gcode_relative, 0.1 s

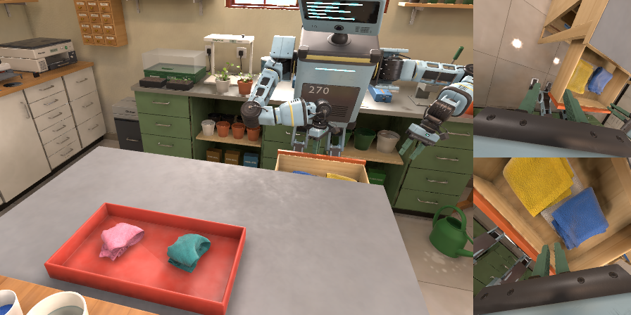R 294 -32 826, 3 2 -100, 90 -43 2, 11. L 335 339 884, 13 -35 -93, 16 -92 36, 46. Base. Camera 1543 -146 1476, -85 -18 -50, -22 98 2

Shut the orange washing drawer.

T1 G91 G1 X-8.9 Y-6.1 Z-2.2 A-0.1 B0.4 C3.2 S7.8
